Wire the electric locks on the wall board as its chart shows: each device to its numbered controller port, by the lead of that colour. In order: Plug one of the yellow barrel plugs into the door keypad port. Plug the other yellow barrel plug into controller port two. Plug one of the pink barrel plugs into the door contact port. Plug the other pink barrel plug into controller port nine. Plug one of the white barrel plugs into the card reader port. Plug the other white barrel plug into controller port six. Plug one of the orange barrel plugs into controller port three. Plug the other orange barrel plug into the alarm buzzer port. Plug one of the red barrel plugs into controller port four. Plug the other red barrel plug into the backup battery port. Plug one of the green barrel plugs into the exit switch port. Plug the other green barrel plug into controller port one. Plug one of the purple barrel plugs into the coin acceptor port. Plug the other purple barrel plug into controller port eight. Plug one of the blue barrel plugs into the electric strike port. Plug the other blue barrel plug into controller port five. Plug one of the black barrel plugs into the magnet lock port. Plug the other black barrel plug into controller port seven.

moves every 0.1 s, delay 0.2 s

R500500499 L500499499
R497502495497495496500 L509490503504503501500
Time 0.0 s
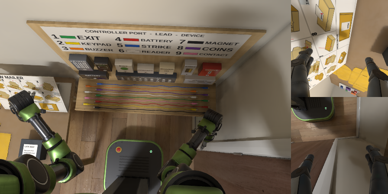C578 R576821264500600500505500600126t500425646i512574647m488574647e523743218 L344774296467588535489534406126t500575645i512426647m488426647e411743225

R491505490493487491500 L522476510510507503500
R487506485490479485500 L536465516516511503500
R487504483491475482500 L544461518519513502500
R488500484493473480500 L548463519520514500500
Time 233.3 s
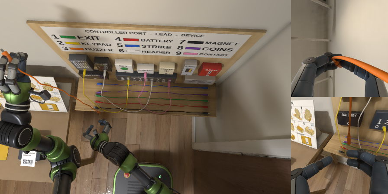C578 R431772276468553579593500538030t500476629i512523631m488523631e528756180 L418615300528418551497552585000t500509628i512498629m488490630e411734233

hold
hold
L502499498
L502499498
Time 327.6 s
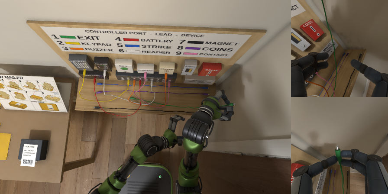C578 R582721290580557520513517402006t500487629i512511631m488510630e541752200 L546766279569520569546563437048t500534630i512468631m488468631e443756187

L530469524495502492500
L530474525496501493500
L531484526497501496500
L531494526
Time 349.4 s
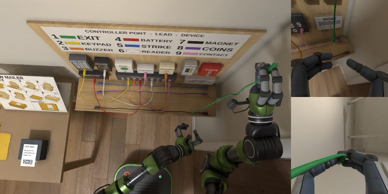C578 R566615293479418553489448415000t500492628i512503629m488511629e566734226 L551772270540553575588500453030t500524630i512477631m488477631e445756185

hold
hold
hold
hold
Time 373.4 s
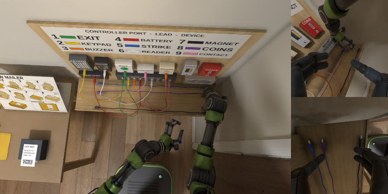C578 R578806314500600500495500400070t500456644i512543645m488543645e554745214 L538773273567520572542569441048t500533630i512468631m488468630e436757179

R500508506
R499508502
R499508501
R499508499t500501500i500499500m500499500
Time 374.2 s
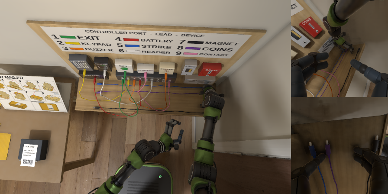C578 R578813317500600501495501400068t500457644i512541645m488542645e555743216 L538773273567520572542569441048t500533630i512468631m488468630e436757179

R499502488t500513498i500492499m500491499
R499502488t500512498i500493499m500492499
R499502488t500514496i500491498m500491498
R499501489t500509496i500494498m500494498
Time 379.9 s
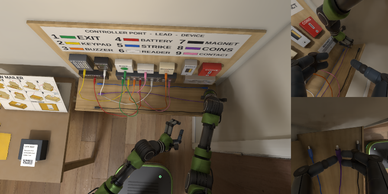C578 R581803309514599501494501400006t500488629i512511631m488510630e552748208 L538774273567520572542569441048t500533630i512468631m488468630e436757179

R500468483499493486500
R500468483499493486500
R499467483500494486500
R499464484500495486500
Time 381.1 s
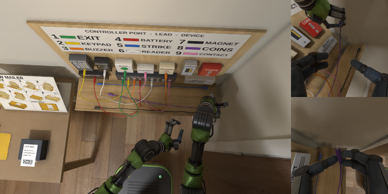C578 R582764296556582510509506401006t500488629i512511631m488510630e544754194 L538774273567520572542569441048t500533630i512468631m488468630e436757179

R498449492505500488500
R498449491504500488500
R498449491505501489500
R498449491505501489500
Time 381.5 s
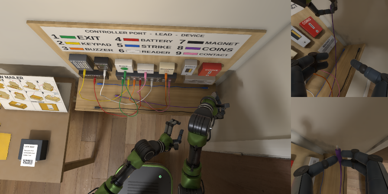C578 R582744294568572515511511401006t500488629i512511631m488510630e543754195 L538774273567520572542569441048t500533630i512468631m488468630e436757179

R498449492505501488500
R498449492505501488500
R499458493504500490500
R499474495
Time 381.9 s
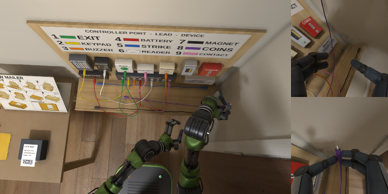C578 R582729291576563518511515402006t500488629i512511631m488510630e542753197 L538774273567520572542569441048t500533630i512468631m488468630e436757179

R499488497501500497500
hold
hold
hold
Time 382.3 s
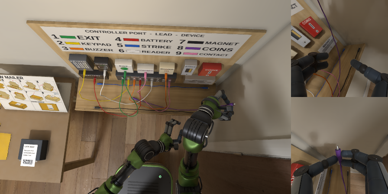C578 R582720290580556520513517402006t500488629i512511631m488510630e541752200 L538774273567520572542569441048t500533630i512468631m488468630e436757179

hold
hold
Rt500503498i500496498m500498500
hold
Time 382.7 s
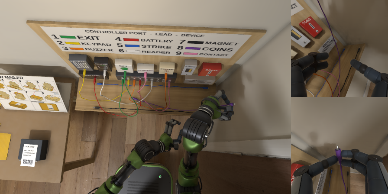C578 R582720290580556520512517402006t500488629i512511631m488510630e541752200 L538774273567520572542569441048t500533630i512468631m488468630e436757179

hold
hold
hold
hold
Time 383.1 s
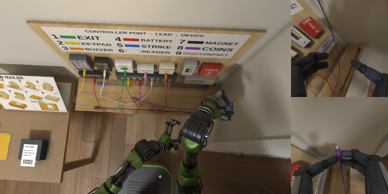C578 R582721290580556520512517402006t500488629i512511631m488510631e541752200 L538774273567520572542569441048t500533630i512468631m488468630e436757179

hold
hold
hold
L510488506498501498500
L521478513496501495500
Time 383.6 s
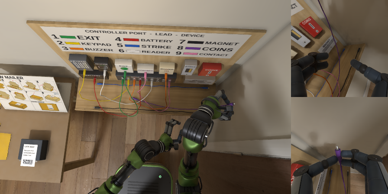C578 R582721290580556520512517402006t500488629i512511631m488510631e541752200 L538774273567520572542569441048t500533630i512468631m488468630e436757179

L530469519494502493500
L533467520494502492500
L533466521494502492500
L533466521494502491500
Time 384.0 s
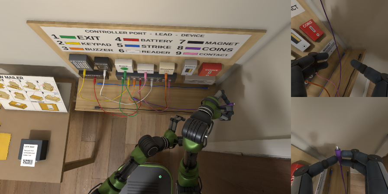C578 R582721290580556520512517402006t500488629i512511631m488510631e541752200 L545767278569520570545564438048t500533630i512468631m488468630e441757185

L533469521494502492500
L533474522495502493500
L532484524
L532493526
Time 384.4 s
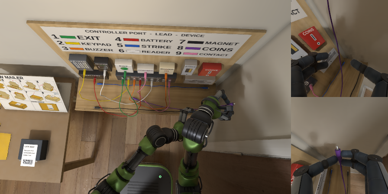C578 R582721290580556520512517402006t500488629i512511631m488510631e541752200 L558755286572518567550554432048t500533630i512468631m488468630e452752198

Ri500497498m500497498 L531500527
R500500499500500501500 L531502527
R500504499499497507500 L530503527
R501508499499495513500 L528502525
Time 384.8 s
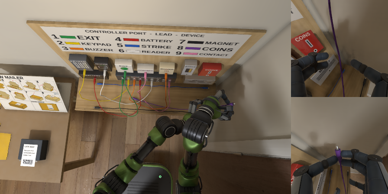C578 R582721290580556520512517402006t500488629i512511631m488510631e541752200 L568754295573517566550552431048t500533630i512468631m488468630e460748205

R502511498498492518500 L513499518505499504500
R503512498498491520500 L497497509510499509500
R502512498497491520500 L484494502513498512500
R502512498497491520500 L478493499514498513500
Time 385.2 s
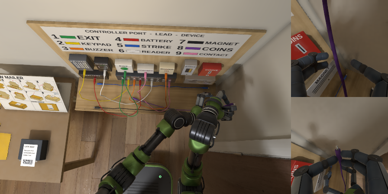C578 R583725290567570524517517403005t500488629i512511630m488510631e544752201 L575755303572517567548557434048t500533630i512468631m488468630e468741213

R502513498498491520500 L477493499515498513500
R502514498498491520500 L477493500515498513500
R501516499497491520500 L478494500515498513500
R499518499496491520500 L479492499515497513500
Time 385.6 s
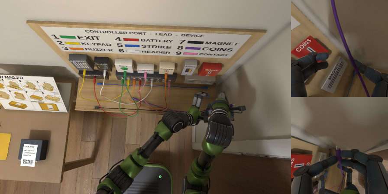C578 R583730290546584528523519404005t500488629i512511630m488510631e549751202 L568753303568516571539574446048t500533630i512468631m488468630e465743210

R495522500494491519500 L480488499514496513500
R491525500493491518500 L482482500512495513500
R488527501493492516500 L483477500510495513500
R487528501493492515500 L484475500509494512500
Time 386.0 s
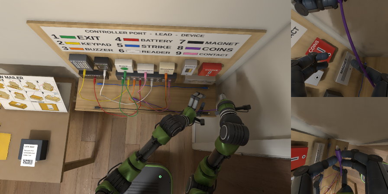C578 R582736290526593526528519406005t500488629i512511630m488510631e553750203 L562750303564514575530586459048t500533630i512468631m488468630e463745208

R487529502493492515500 L484475501509493512500
R487529502493492515500 L484475501509493512500
R487528502493492515500 L485474501509493512500
R487528502493492515500 L486475500508494511500
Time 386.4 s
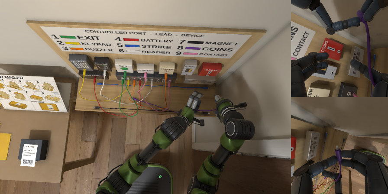C578 R578746291507598519533516407005t500488629i512511630m488510631e555750202 L557742304557515581519594470048t500533630i512468631m488468630e464746206

R487529502493491515500 L489482500506495508500
R487528501493492514500
R491520500495494510500
hold
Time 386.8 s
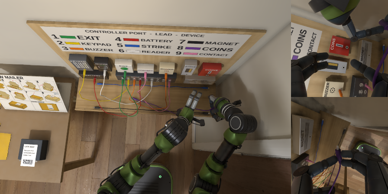C578 R573758292486599509541514410005t500488629i512511630m488510630e557750203 L553735305549514586508597479048t500533630i512468631m488468630e466745206

hold
hold
hold
Lt500500499
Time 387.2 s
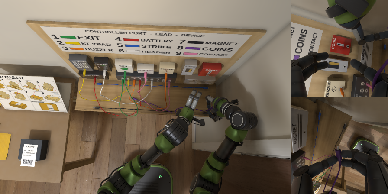C578 R572760292481598507542514410005t500488629i512511630m488510630e558749203 L553735305549514586508598480048t500533630i512468631m488468630e466745206

hold
L499499498
hold
hold
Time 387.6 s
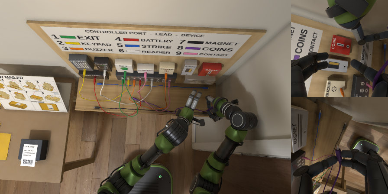C578 R572760292481598507542514410005t500488629i512511630m488510630e558749203 L553735305549514586508598480048t500533629i512468631m488468630e466745206

hold
hold
Lt500500501
Rm500498499
